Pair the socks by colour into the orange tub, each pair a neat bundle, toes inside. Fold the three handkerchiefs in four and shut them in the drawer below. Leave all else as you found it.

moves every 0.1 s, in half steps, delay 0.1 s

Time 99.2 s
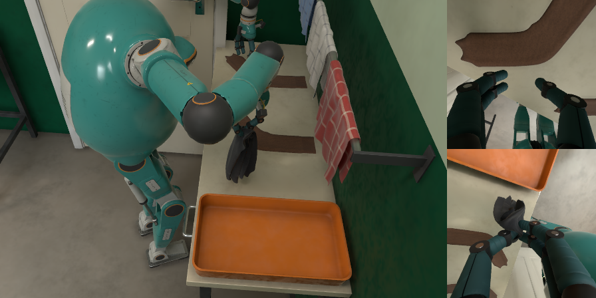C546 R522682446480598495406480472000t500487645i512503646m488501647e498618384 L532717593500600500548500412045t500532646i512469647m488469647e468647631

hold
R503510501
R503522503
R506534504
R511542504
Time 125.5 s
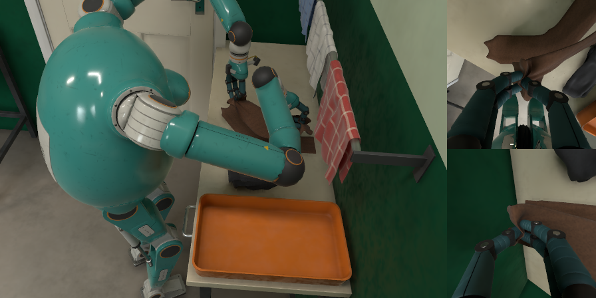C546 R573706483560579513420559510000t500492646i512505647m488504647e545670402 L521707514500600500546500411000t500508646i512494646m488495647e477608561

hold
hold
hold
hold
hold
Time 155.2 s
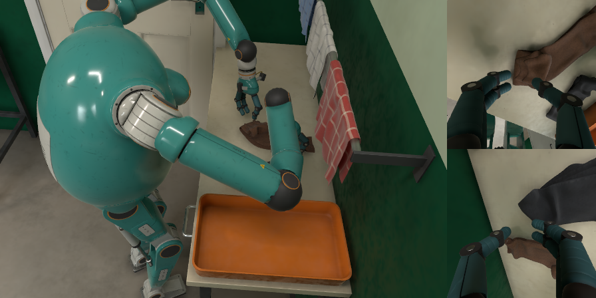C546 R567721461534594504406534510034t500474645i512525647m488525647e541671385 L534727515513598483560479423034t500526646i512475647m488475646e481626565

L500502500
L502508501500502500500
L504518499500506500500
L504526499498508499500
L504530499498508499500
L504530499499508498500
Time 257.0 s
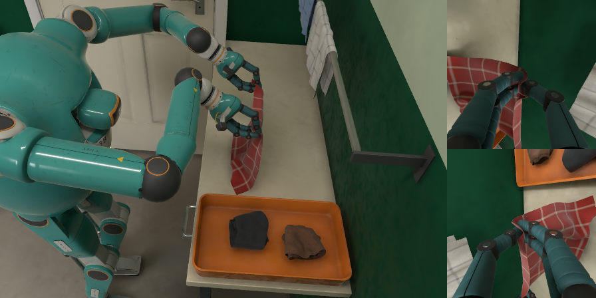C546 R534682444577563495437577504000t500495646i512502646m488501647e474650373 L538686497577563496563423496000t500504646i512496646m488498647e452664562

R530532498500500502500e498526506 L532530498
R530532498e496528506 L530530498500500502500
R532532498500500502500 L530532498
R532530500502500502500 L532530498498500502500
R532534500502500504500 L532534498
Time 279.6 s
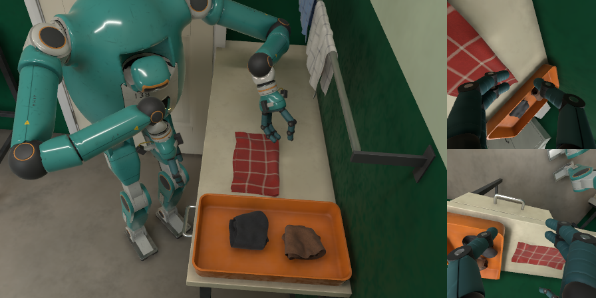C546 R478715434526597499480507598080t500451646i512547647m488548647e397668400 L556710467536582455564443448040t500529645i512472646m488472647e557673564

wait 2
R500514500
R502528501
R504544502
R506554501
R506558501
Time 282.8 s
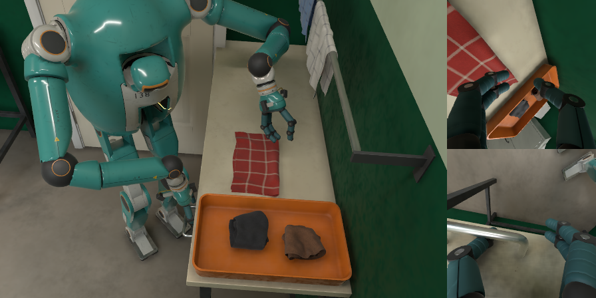C546 R487770434525597498481507598079t500451646i512547647m488548647e403693415 L556710467536582455564443448040t500529645i512472646m488472647e557673564

hold
hold
R493498501
R481498502
R463500502
R449500503
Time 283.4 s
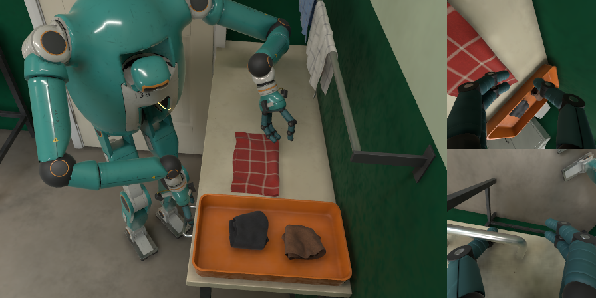C546 R484770434526597498481507598080t500451646i512547647m488548647e399693414 L556710467536582455564443448040t500529645i512472646m488472647e557673564

R443500502
R443500502
R443500502
R443500502
R445500503
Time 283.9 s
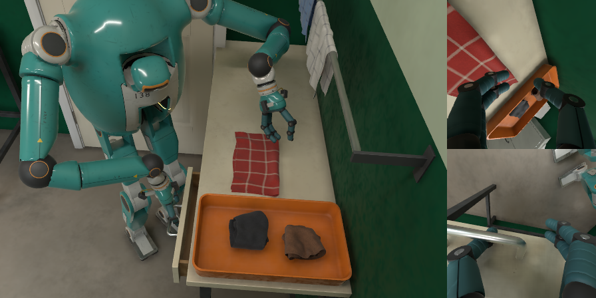C546 R469770435526597498480507598080t500450646i512547647m488548647e386692412 L556710467536582455564443448040t500529645i512472646m488472647e557673564

R445500503
R445500503
R445500503t500501499
R445500503
R445500502
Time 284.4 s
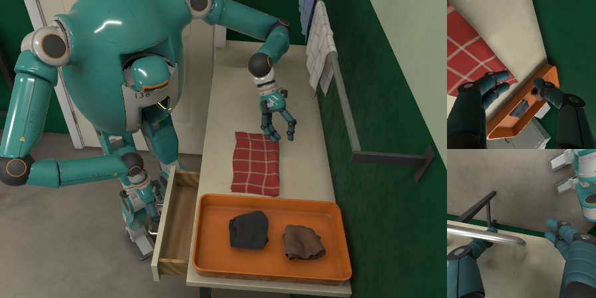C546 R453770436526597498480507598079t500451645i512547647m488548647e373688412 L556710467536582455564443448040t500529645i512472646m488472647e557673564

R445500502
R445500503
R450500502
R456500503t500500501
R468500502501502498500
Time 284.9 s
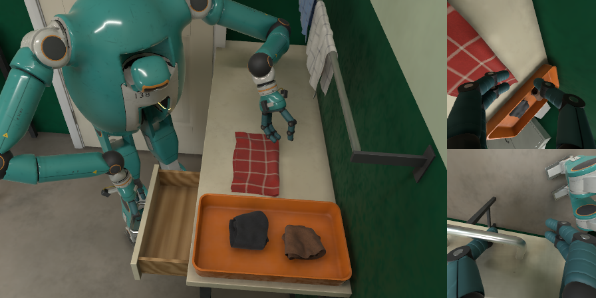C546 R441770437526597498480507598079t500451645i512547647m488548647e361684413 L556710467536582455564443448040t500529645i512472646m488472647e557673564

R477500502
R487500500
hold
hold
hold
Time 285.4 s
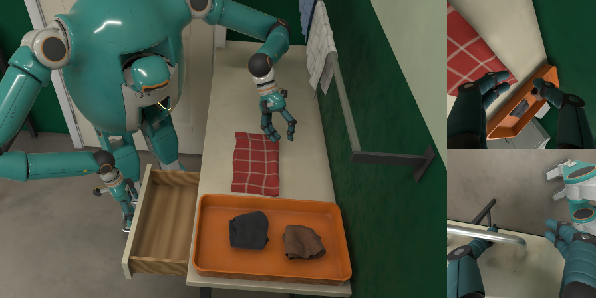C546 R437770437526597498480507598080t500451646i512547647m488548647e358683413 L556710467536582455564443448040t500529645i512472646m488472647e557673564

R491500500
R481500502
R475502501
R475500501
R475500501
R475500501
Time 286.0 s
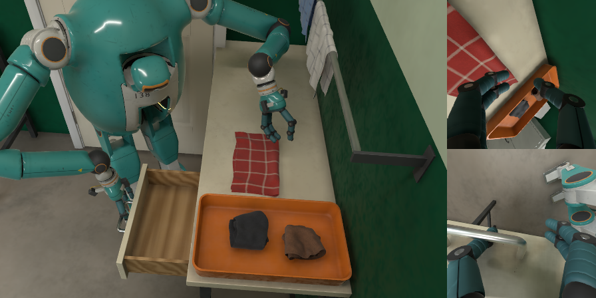C546 R431770437526597498480507598080t500451646i512547647m488548647e354680414 L556710467536582455564443448040t500529645i512472646m488472647e557674564

R477500502
R477500502
hold
hold
R498500499500502500500t500500499
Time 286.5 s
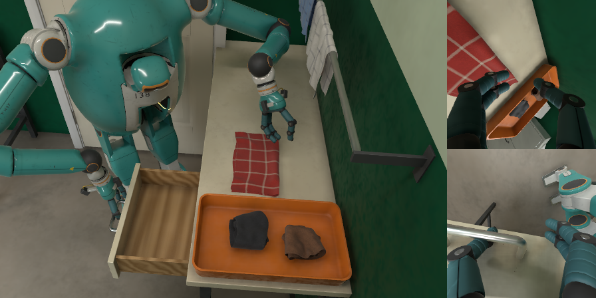C546 R427770438526597499480507598080t500451646i512547647m488548647e350678415 L556710467536582455564443448040t500529645i512472646m488472647e557674564

hold
hold
R491500500
R484500501
R479500501
R479500501t500500501
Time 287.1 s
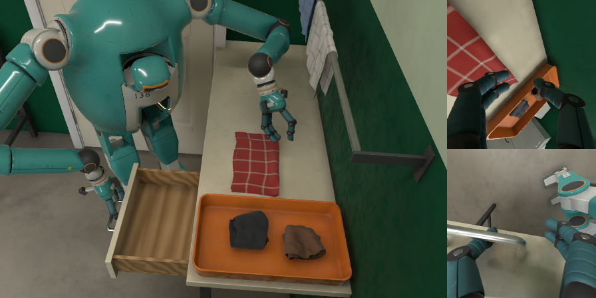C546 R424770438526597498480507598080t500451645i512547647m488548647e348677415 L556710467536582455564443448040t500529645i512472646m488472647e557673564

R479500501
R482500500
R488500501
hold
hold
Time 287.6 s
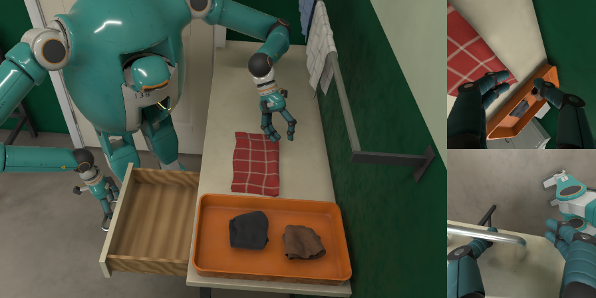C546 R421770438526597498480507598080t500451646i512547647m488548647e346675416 L556710467536582455564443448040t500529645i512472646m488472647e557673564

hold
R488500501
R479500501
R475500501
R477500502
R484500501
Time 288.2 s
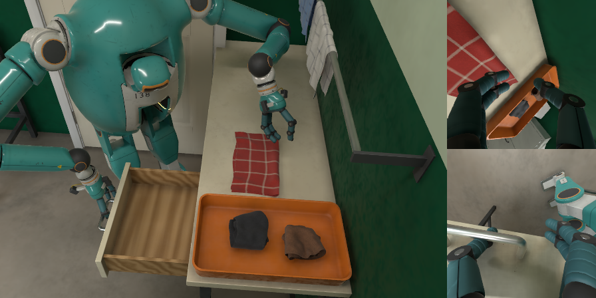C546 R417770438526597498480507598080t500451646i512547647m488548647e343672417 L556710467536582455564443448040t500529645i512472646m488472647e557673564

Rt500500499
hold
hold
hold
L498502499500496504500
L496506498500492509500e503496495
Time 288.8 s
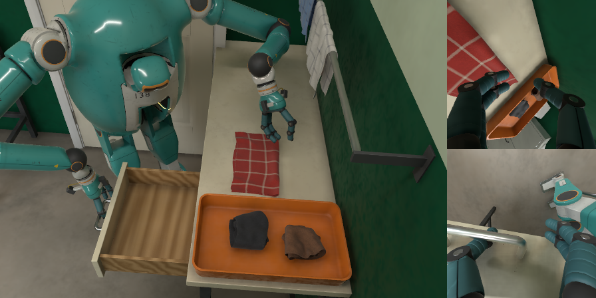C546 R415770438526597498481507598080t500451645i512547647m488548647e342672417 L556710467535582456566445450040t500529645i512472646m488472647e557674564

L495512497500486513500e506490492
Rt500500501 L495516497499480520500e505488489
L493518496499472524500e507486486
Rt500501501 L490522497499466529500e509482482
L490524497500460531500e510480480
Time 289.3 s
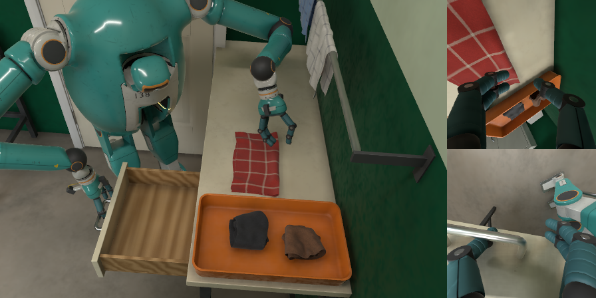C546 R415770438526597498481507598080t500451646i512547647m488548647e342672417 L554716467527589463587461470040t500529645i512472646m488472647e559670560

Rt500501500 L492522498503454535500e508476479
L493520501504448536500e509472478
L494520504504442536500e509472478
L494520504506436537500e509472478
R500500500 L498512504508432533500e509468478
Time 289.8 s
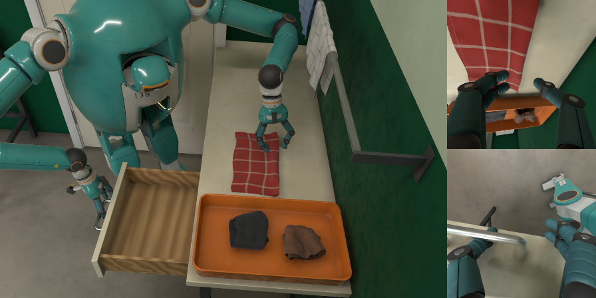C546 R415770438526597498481507598080t500451646i512547647m488548647e342672417 L552721467512597478597493523040t500529645i512472646m488472647e561663554

L500508504509430531500e509466478
L500508504510428530500e508468479
L502502505510428525500e505468480
L504498504512430522500e504468484
Rt500500499 L507496504511432519500e504470484
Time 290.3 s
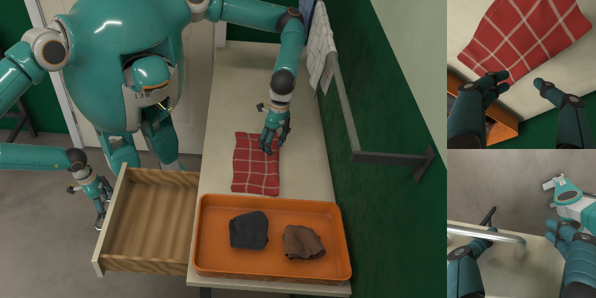C546 R416770438526597498481507598079t500451646i512547647m488548647e342672417 L552722469499600491560508579040t500529645i512472646m488472647e563654548

Rt500500499 L506494501509436518500e503472486
L506492501510442516500e503474490
L508490502510450512500e501476489
L506494501507460508500e501482494
L504494500505468507500
